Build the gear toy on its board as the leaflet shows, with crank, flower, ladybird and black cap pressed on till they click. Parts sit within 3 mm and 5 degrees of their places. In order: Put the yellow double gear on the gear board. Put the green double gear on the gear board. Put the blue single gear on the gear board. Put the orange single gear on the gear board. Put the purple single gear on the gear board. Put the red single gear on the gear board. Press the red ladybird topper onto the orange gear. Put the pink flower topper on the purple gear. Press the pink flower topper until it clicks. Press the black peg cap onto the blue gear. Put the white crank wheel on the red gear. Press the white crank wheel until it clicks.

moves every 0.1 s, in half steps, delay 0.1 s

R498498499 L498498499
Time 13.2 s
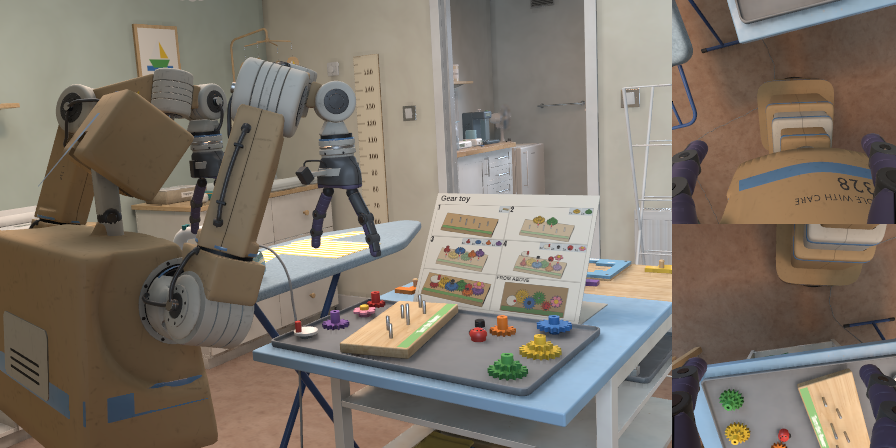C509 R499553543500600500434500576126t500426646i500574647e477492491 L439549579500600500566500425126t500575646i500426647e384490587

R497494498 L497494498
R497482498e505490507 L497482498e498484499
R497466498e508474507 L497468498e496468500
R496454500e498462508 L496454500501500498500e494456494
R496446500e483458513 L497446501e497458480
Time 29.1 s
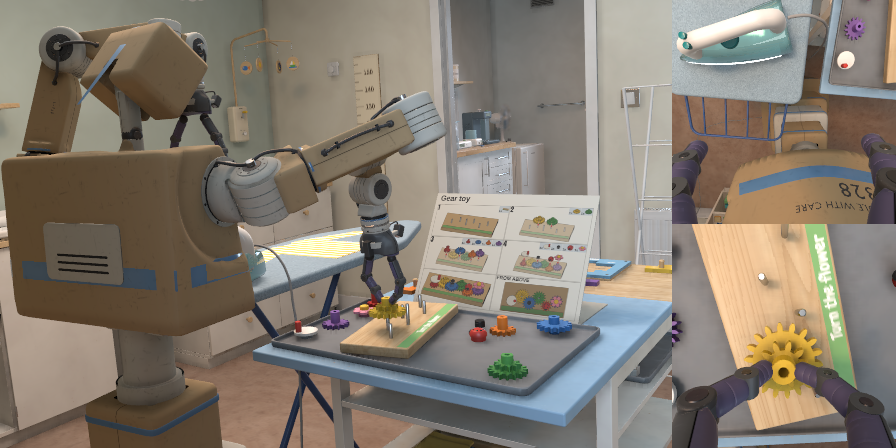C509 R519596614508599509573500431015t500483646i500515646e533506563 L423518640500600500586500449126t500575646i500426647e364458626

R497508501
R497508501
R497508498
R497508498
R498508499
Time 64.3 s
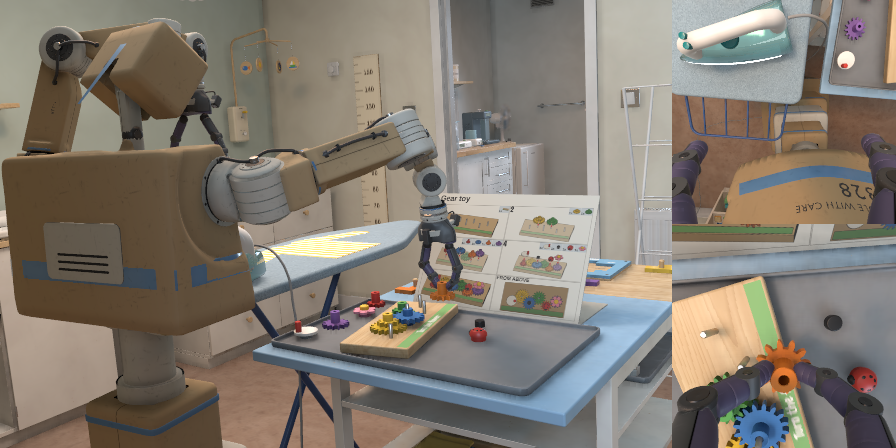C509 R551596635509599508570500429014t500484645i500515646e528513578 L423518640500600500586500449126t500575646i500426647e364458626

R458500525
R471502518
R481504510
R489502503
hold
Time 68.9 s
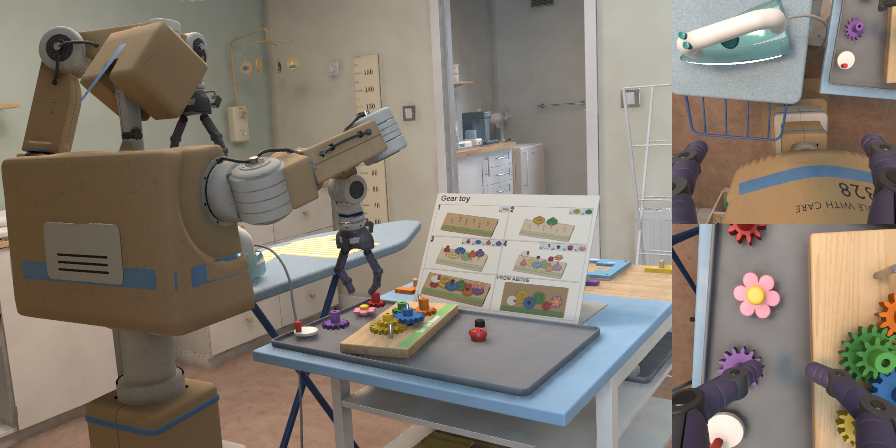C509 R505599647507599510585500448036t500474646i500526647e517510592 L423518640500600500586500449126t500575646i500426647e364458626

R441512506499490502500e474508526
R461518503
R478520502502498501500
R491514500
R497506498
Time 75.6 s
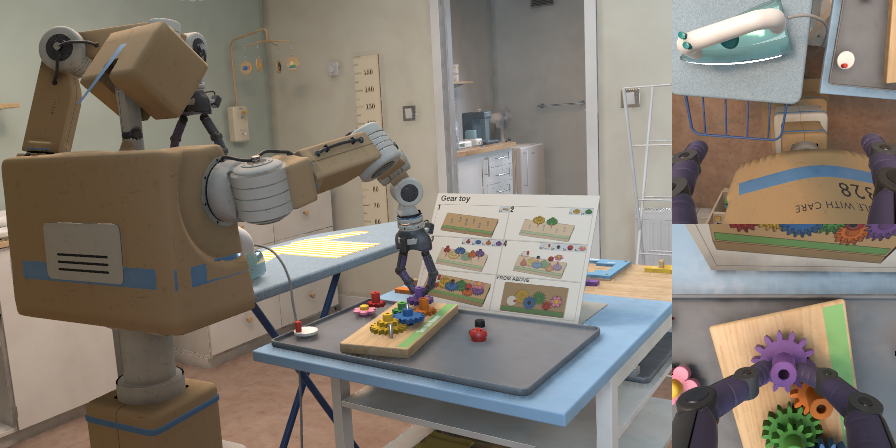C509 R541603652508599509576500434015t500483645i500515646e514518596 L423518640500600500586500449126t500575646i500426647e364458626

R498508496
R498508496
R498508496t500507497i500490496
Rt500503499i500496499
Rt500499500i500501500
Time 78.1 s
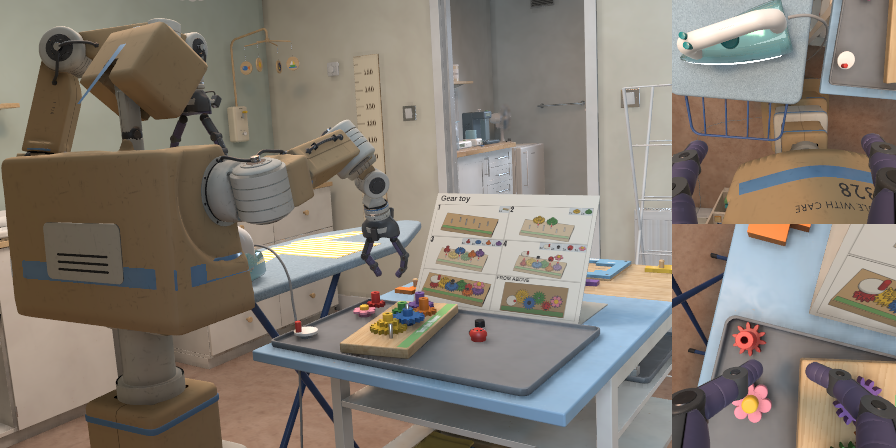C509 R524596676512596525590500457035t500474646i500526646e501517605 L423518640500600500586500449126t500575646i500426647e364458626

R472520533508488498500
R481528521506492497500
R491526508
R496518500
R499506497
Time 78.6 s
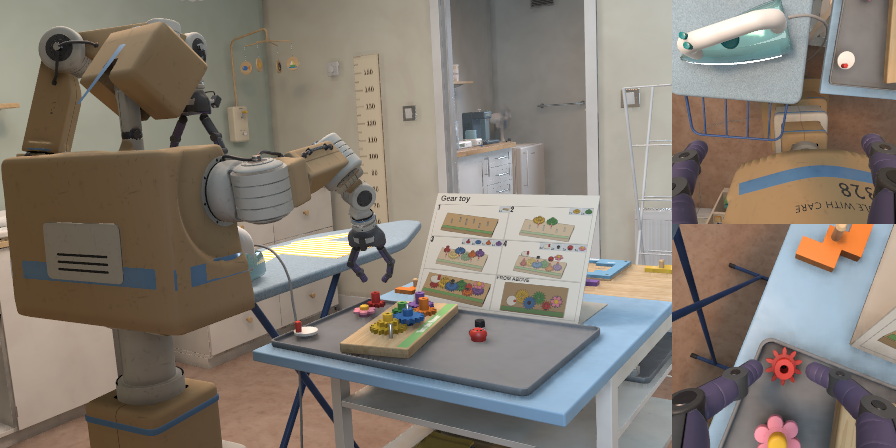C509 R517602686512594533594499467035t500474646i500526646e496523609 L423518641500600500586500449126t500575646i500426647e364458626

hold
hold
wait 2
R498498495
hold
hold
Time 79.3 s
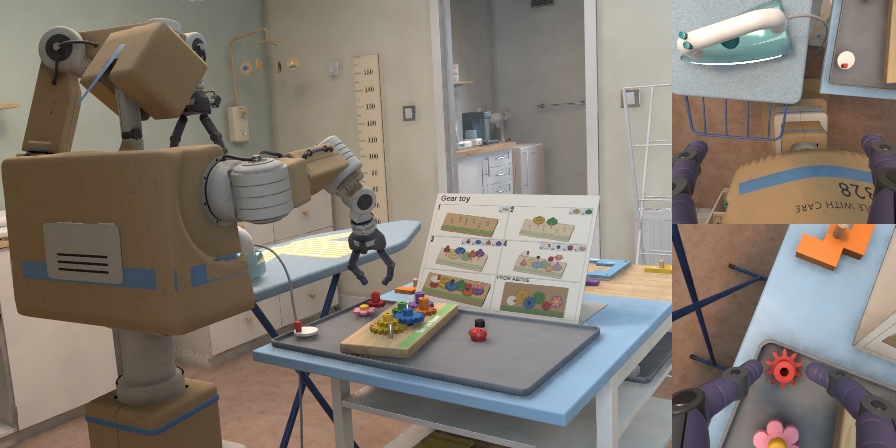C509 R517604686512594533594500467035t500474646i500526646e496524609 L423518640500600500586500449126t500575646i500426647e364458626

R497512489
R496528486t500505500i500494500
R497532489t500511500i500488500
R497528494t500508500i500492500
R497516494t500503499i500495498
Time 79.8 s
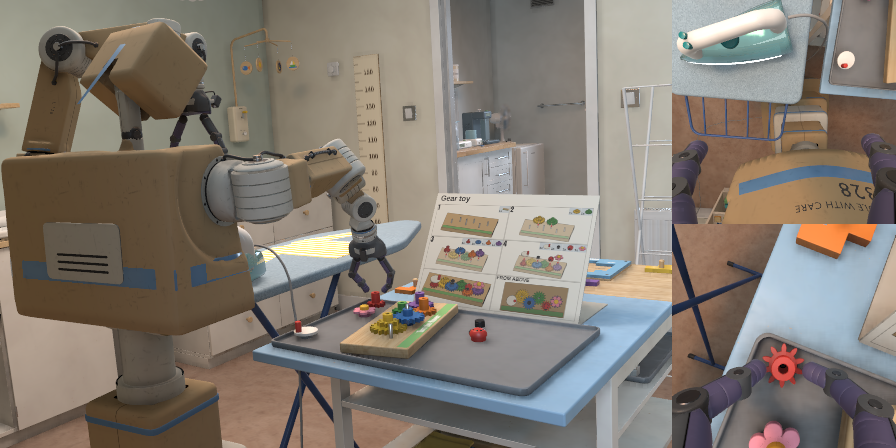C509 R517609684512594533594500467025t500479646i500521647e497526608 L423518640500600500586500449126t500575646i500426647e364458626

Rt500506498i500490496
Rt500509497i500486495
Rt500509497
R498492496
R498466492500502500500
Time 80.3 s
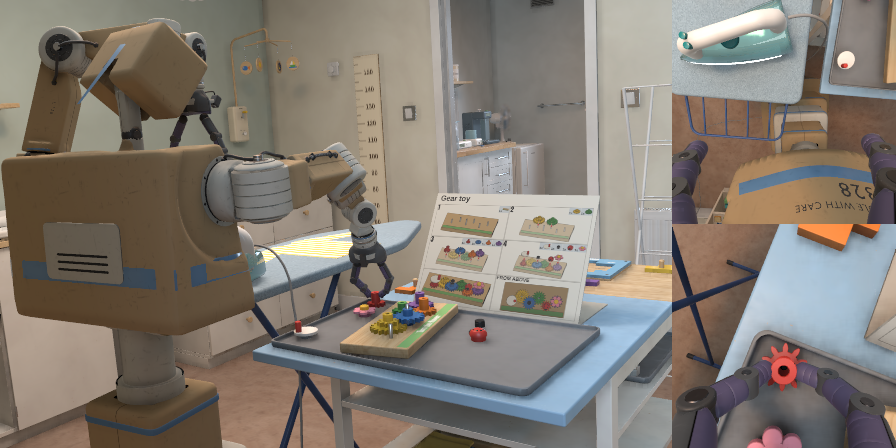C509 R517611684512594533594500467015t500483645i500516645e498528608 L423518640500600500586500449126t500575646i500426647e364458626

R499440481500508500500
R500430456499518502500
R499432433499528502500
R497450420500534500500
R497466416500536500500
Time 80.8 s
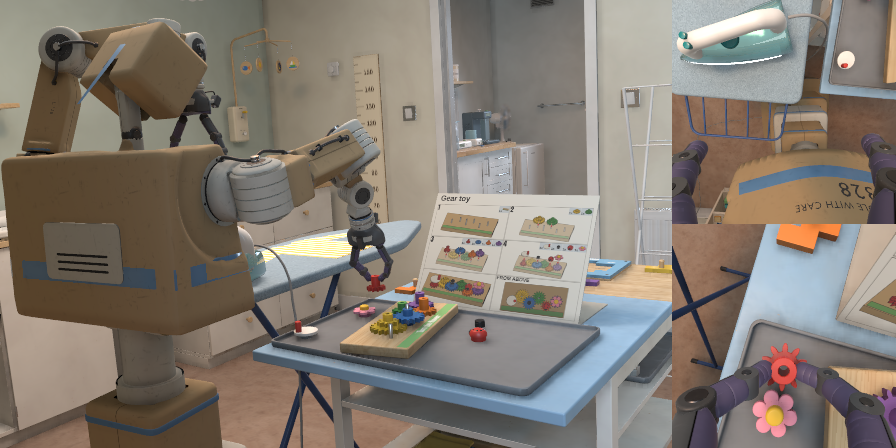C509 R517598676516594532589500455015t500483645i500516645e507515602 L423518640500600500586500449126t500575646i500426647e363458626

R499482417499536502500
R499492417497538501500
R497496416497538501500
R497498416497538501500
R499498417497538501500e514482476
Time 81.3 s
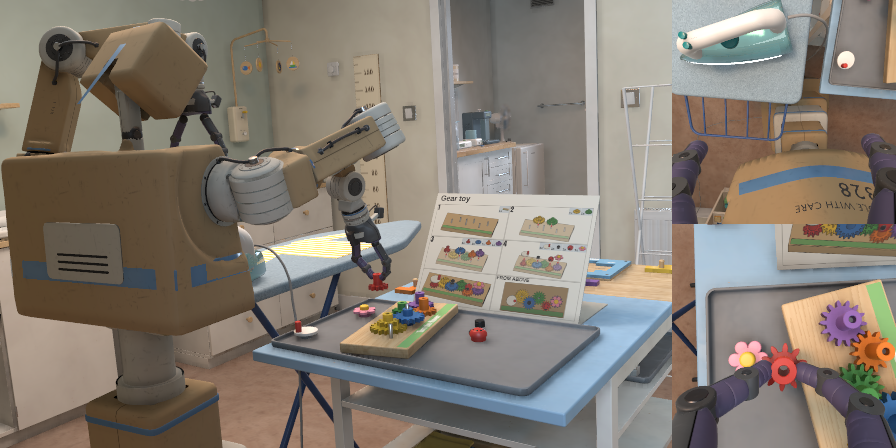C509 R517593656525593526572501430015t500483645i500516645e518508590 L423518640500600500586500449126t500575646i500426647e364458626

R499498417497538501500e503466479
R499498417497538501500e502468480
R499500417497538501500e506480481
R499500417497538501500e504478481
R499498417497538501500e502476480
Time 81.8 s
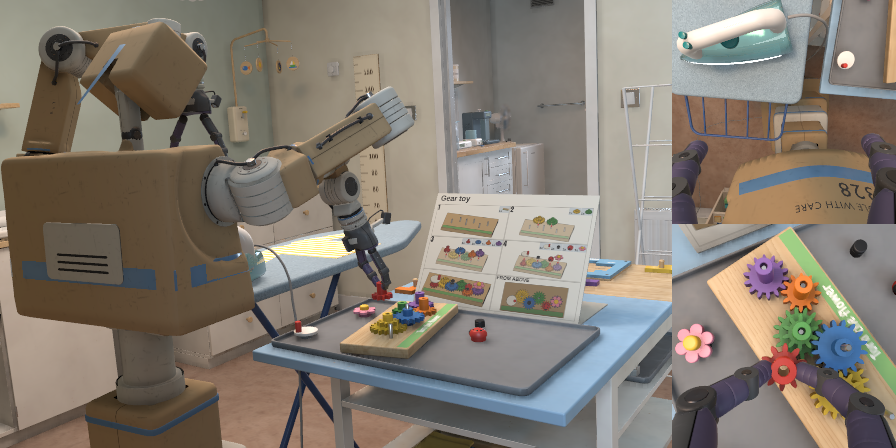C509 R518593631532593515540501408015t500483645i500516645e521502583 L423518640500600500586500449126t500575646i500426647e364458626

R497498416497538501500e502478480
R499500421497536501500e502478480
R500500427498534499500e503484483
R499500437498528499500e506494485
R497504448497522501500e507500488
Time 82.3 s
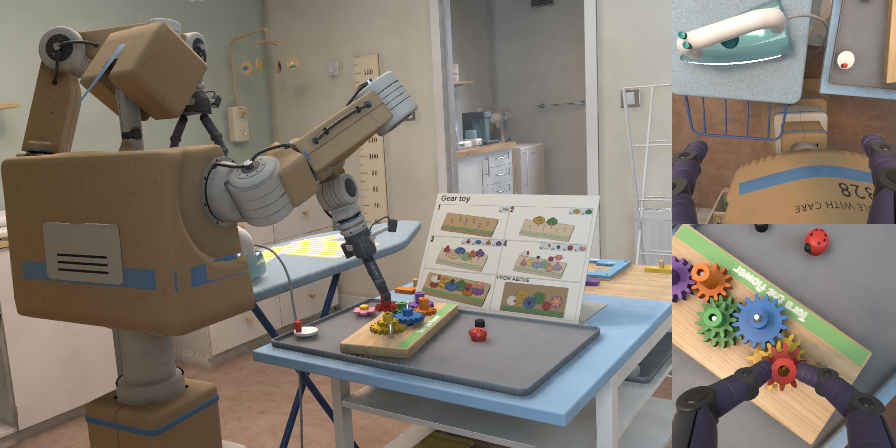C509 R518594609535593504508501400015t500483645i500516645e522496577 L423518640500600500586500449126t500575646i500426647e364458626

R497506457497518501500
R497508473498512499500
R497510485500508500500
R498506492
hold
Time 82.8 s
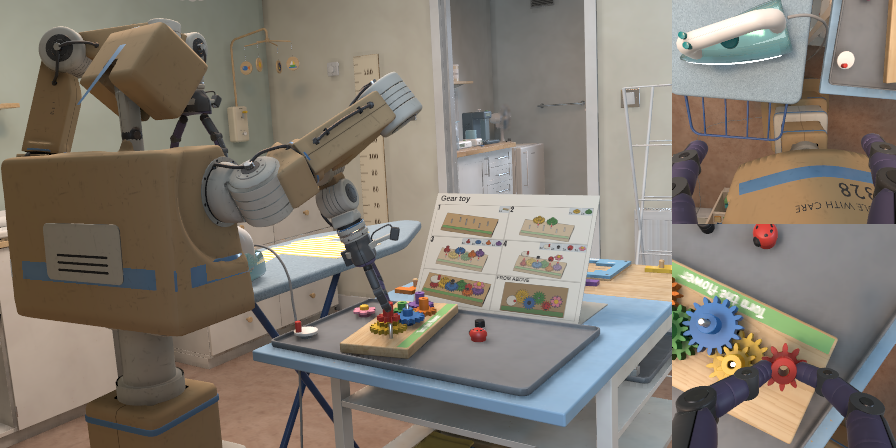C509 R518596600535594498493500400015t500483645i500516645e524497575 L423518640500600500586500449126t500575646i500426647e364459626

R498496499498500499500
R497496501
Rt500509497i500489497
hold
hold
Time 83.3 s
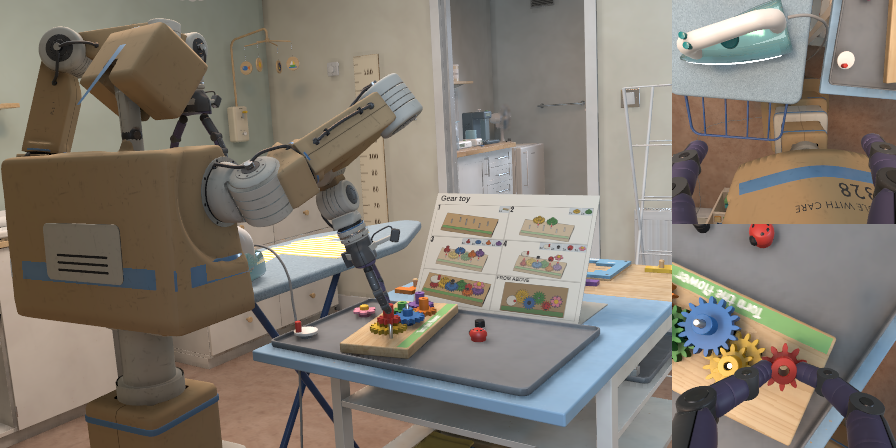C509 R518597599535594497493500400015t500484645i500516646e523497575 L423518640500600500586500449126t500575646i500426647e364459626

R497496501
R496496502
Ri500487495
hold
hold
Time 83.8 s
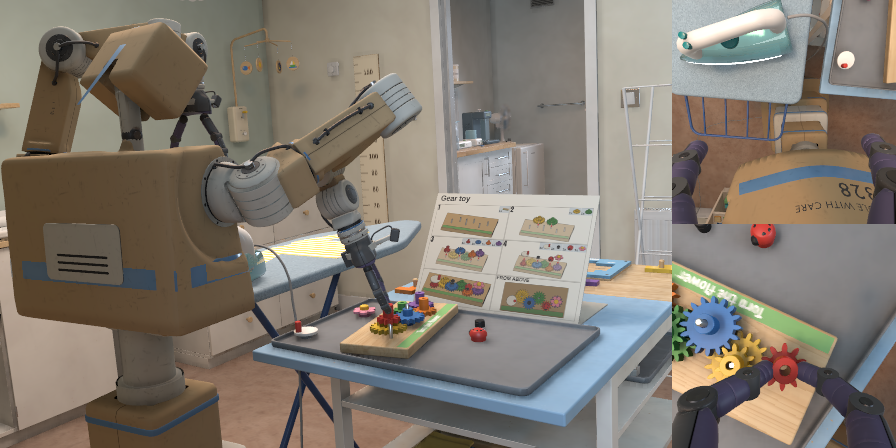C509 R518596600535594497493500400015t500484645i500517646e523497575 L423518640500600500586500449126t500575646i500426647e364459626

R499498497
R501500498
R501502498
R500506500
R498508499500502500500
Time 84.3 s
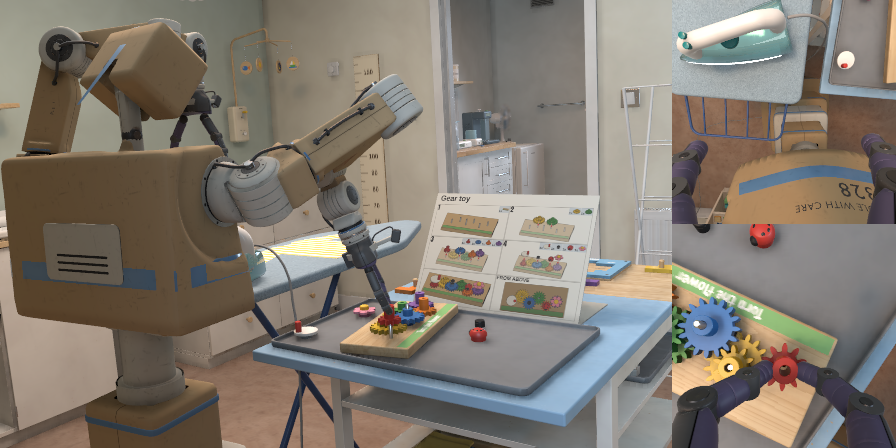C509 R519597600535594497493500400015t500484645i500516646e524498575 L423518640500600500586500449126t500575646i500426647e364459626

R496508500
R497508501
R498508499
R497508498502502501500
R497508498
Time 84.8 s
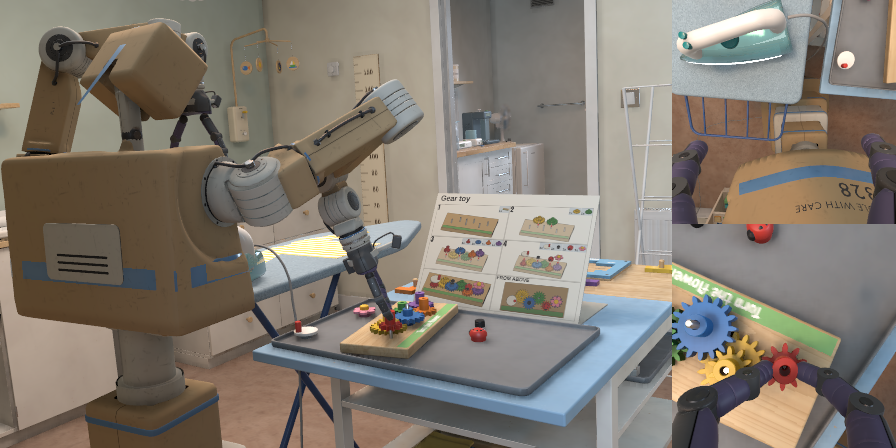C509 R519600600535594497492499400015t500484645i500516646e524500577 L423518640500600500586500449126t500575646i500426647e364459626

R497506501
R497508501
R497508498
R498508499
R498508499
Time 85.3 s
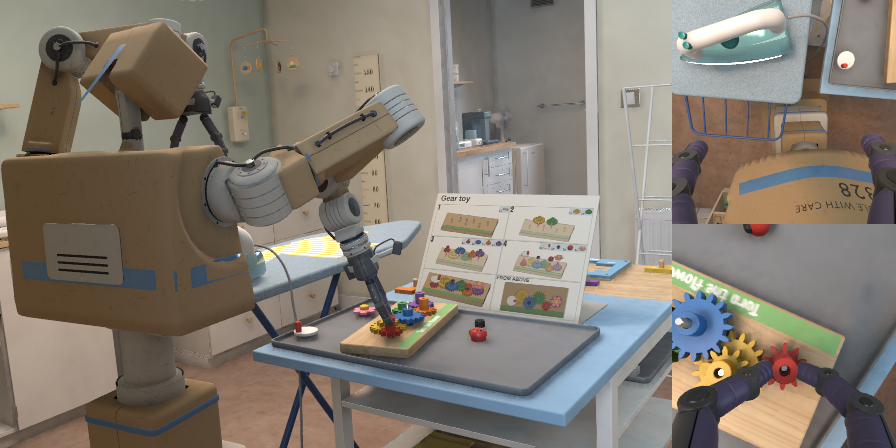C509 R519603600535594497491500400015t500484645i500516646e525502578 L423518640500600500586500449126t500575646i500426647e364459626

R497508498t500506497i500490496
Rt500502499i500496499
R497500501t500499500i500501500
Rt500498500i500503500
Rt500496500i500505500
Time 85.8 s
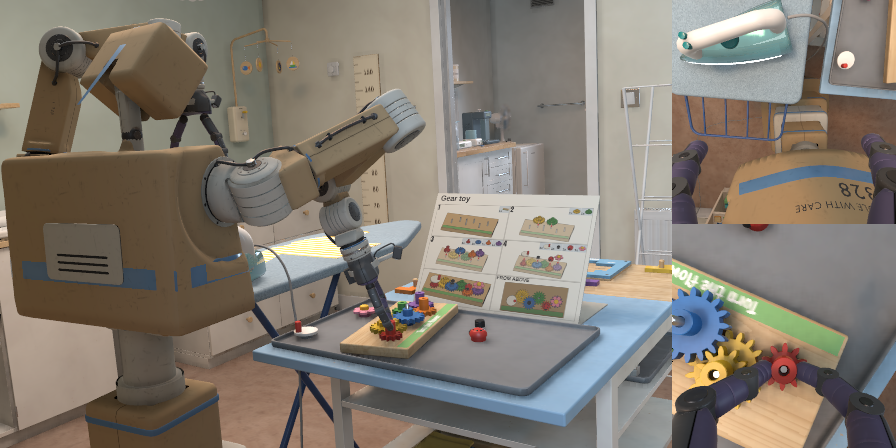C509 R519605600535594497491500400017t500483645i500517646e525504578 L423518640500600500586500449126t500575646i500426647e364458626

R498496499
Rt500497500
hold
Rt500498500i500501500
hold
Rt500499501
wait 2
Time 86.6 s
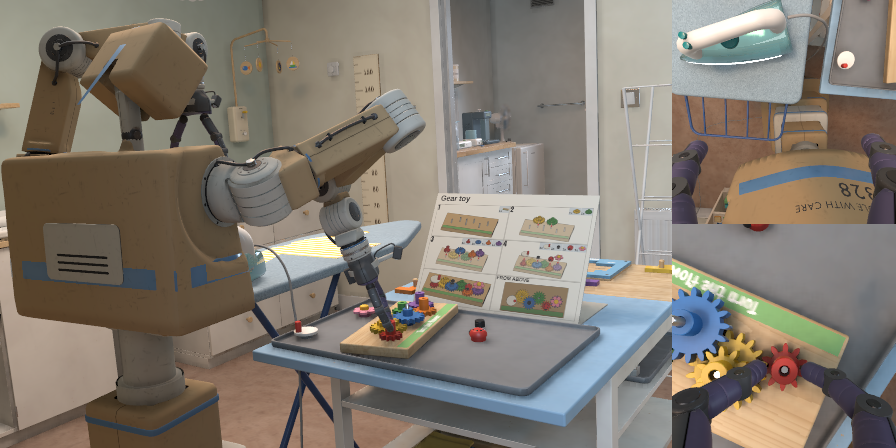C509 R519605600535594497491500400028t500477646i500522646e525504578 L423518640500600500586500449126t500575646i500426647e364459626

R526490503500504504500t500495500i500505500
R556486506500508512500t500489500i500511500
R583490508504510518500
R599494512504512521500
R604496511504514521500e527530444
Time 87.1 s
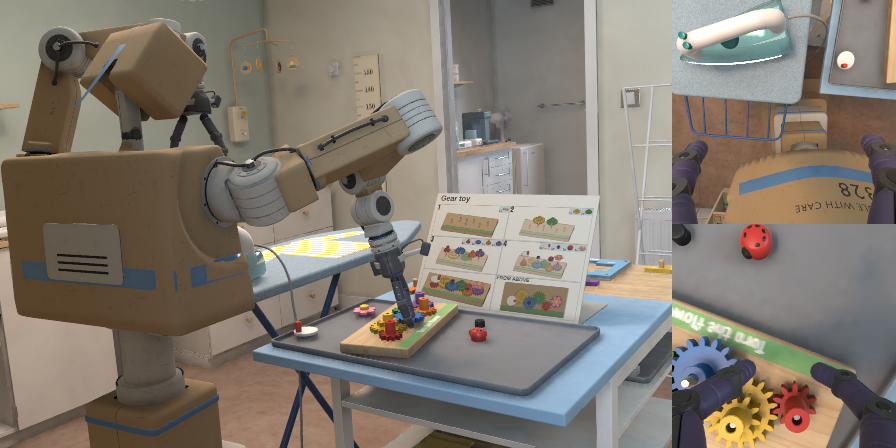C509 R530604601526596496486500401046t500468646i500531647e531505566 L423518640500600500586500449126t500575646i500426647e364459626

R599494512504514521500e520534465
R591494510505512519500e511530488
R577496509506510515500e503522511
R564498509505508512500
R552498506504506509500
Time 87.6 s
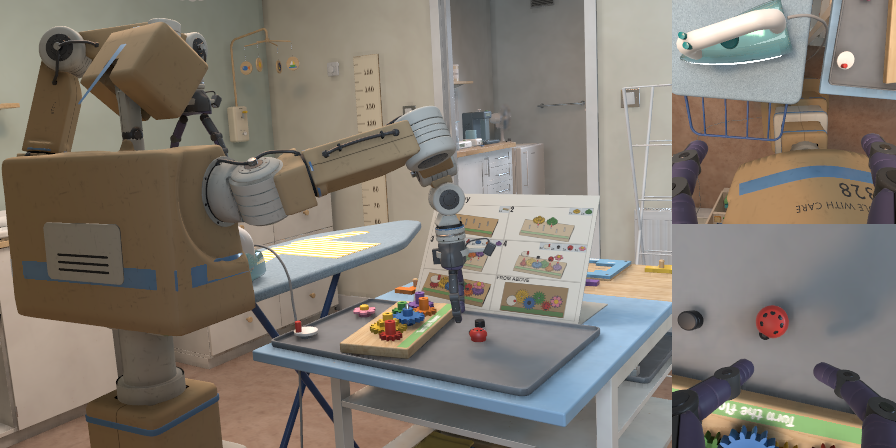C509 R556604605506600498474500403050t500466646i500533646e536512559 L423518640500600500586500449126t500575646i500426647e363458626

R535496504503504506500
R520496502
R506496501502502501500
R500496500
hold
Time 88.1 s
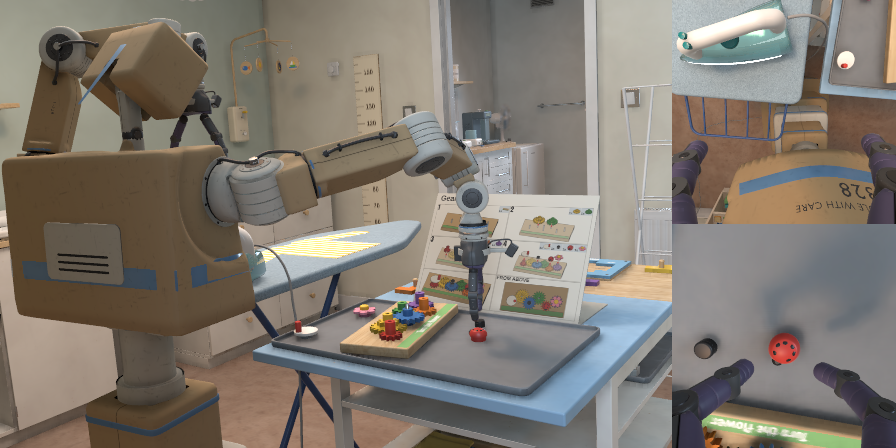C509 R565604606499600500470500405050t500466646i500533646e535515564 L423518640500600500586500449126t500575646i500426647e363458626

hold
R497520498
R497542498499500497500e506536506
R498548496e503544506
R498542496t500506500i500494500
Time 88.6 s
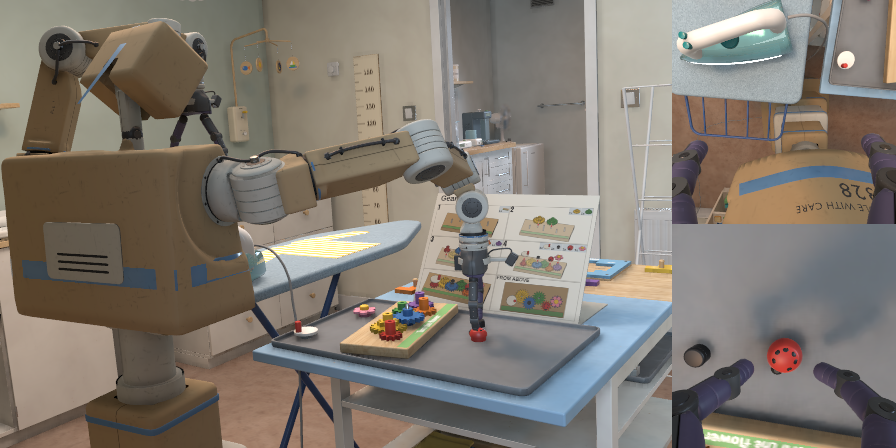C509 R565609606500600500470500405050t500466646i500533646e535518565 L423518640500600500586500449126t500575646i500426647e363458626

R497524498t500512500i500488500
R496506500t500512500i500488500
Rt500503499i500496499
R497498498t500505498i500491498
Rt500510496i500485495
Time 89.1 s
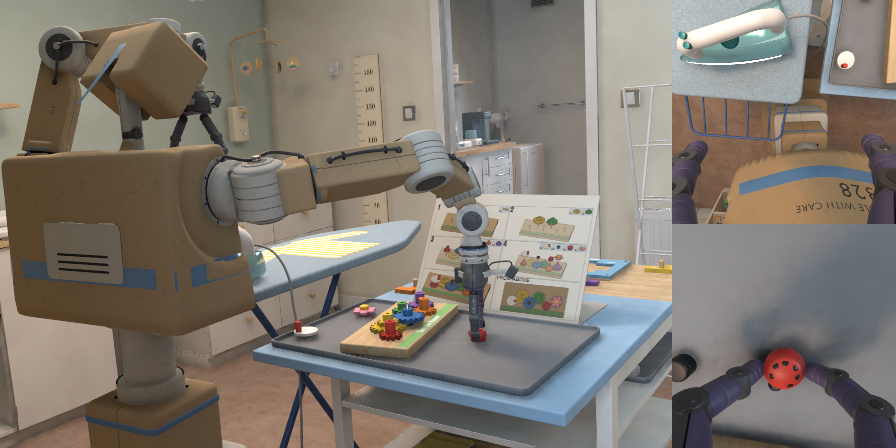C509 R565615606500600500470500405033t500475646i500525647e536523565 L423518640500600500586500449126t500575646i500426647e363458626

Rt500511496i500485495
R498492499t500512497i500485495
R495468502500498500500t500511497
R490442510500494500500
R478428527500484500500i500484495
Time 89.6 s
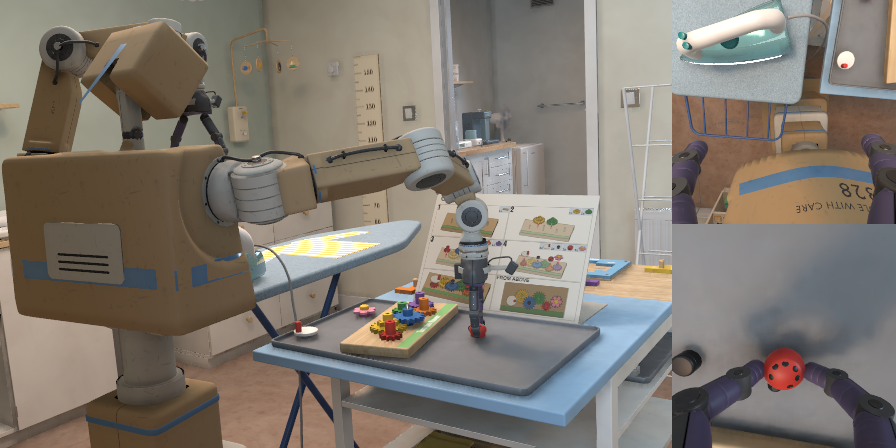C509 R565611606500600500471500404030t500477646i500523646e536521565 L423518640500600500586500449126t500575646i500426647e363458626

R467430541500474500500
R461446554500468500500
R457468556499466502500
R459482557500466500500
R459490557500466500500
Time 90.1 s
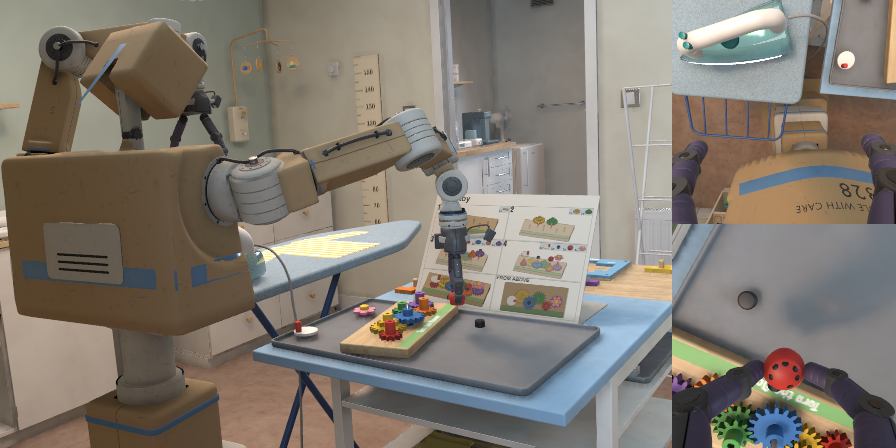C509 R557599617500600500494500400030t500476646i500523646e531513572 L423518640500600500586500449126t500575646i500426647e363458626

R457496556500466500500
R460498555500468500500
R463498548500470500500
R467498541500474500500
R475498532503480499500
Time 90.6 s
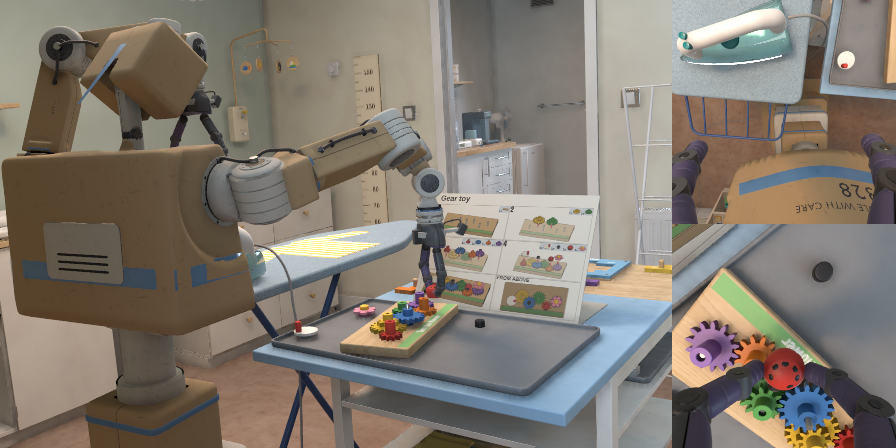C509 R546598634500600500528500404030t500476646i500523646e523513586 L423518640500600500586500449126t500575646i500426647e364458626

R479500525503484499500
R484502516500490500500
R487504511500494500500
hold
hold
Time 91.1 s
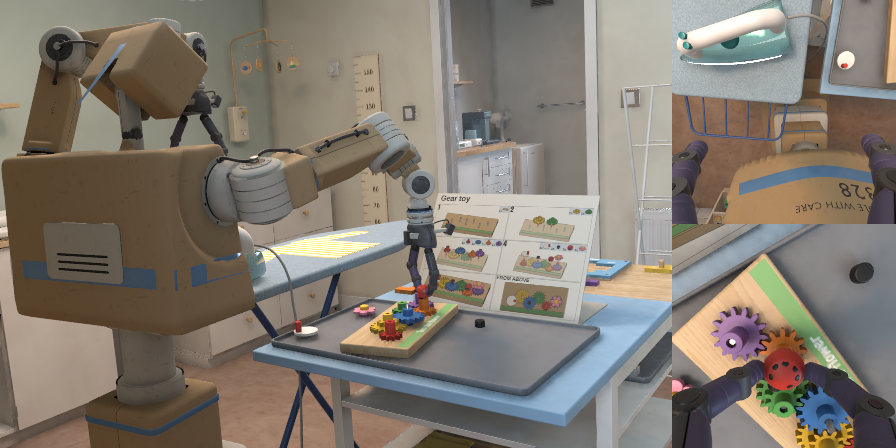C509 R542599640500600500538500408030t500476646i500523646e519514591 L423518640500600500586500449126t500575646i500426647e364458626

hold
hold
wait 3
R495498497
R493500496
R494502499
